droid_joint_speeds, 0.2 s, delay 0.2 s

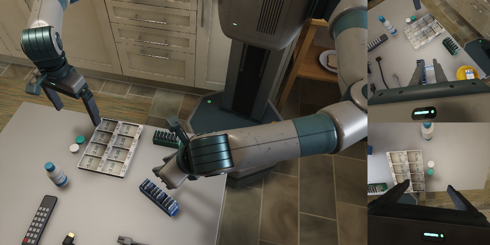R joints 94 51 -86 90 93 -97 39, 647 -371 116, 0 0 -100, 0 -100 0, 128. L joints 93 16 -91 68 -61 71 -57, 695 -59 116, -13 -52 -85, -97 25 -1, 29. Torso joints 594. Camera 983 144 797, -52 -25 -81, -43 90 -1

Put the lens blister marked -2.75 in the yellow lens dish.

[0.01, 0.00, 0.00, 0.00, 0.01, -0.01, 0.00, 0.00, 0.31, -0.02, -0.34, 0.57, -0.27, 0.08, 0.56, 0.81, -0.006]
